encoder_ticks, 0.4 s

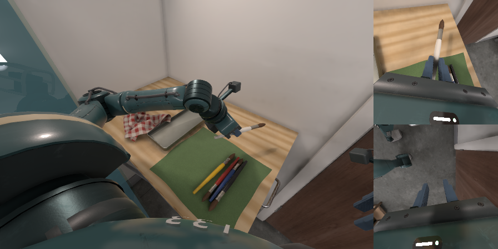R joints 71 46 -67 111 80 -103 -28, 427 -196 876, 0 -1 -100, 100 -2 0, 36. L joints 58 56 -58 129 56 -69 36, 463 138 914, 56 -37 -74, -55 -84 0, 14. Torso joints 314. Base. Head 38 42. Camera 95 52 1249, 59 46 -67, 62 -79 0
2853,2576,1285,3310,2963,875,1727,36,2709,2682,1385,3519,2681,1260,2452,14,314,0,0,2048,2481,2525

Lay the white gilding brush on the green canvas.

2852,2576,1285,3311,2962,876,1727,36,2738,2517,1332,3511,2620,1188,2500,10,315,0,0,2048,2480,2525
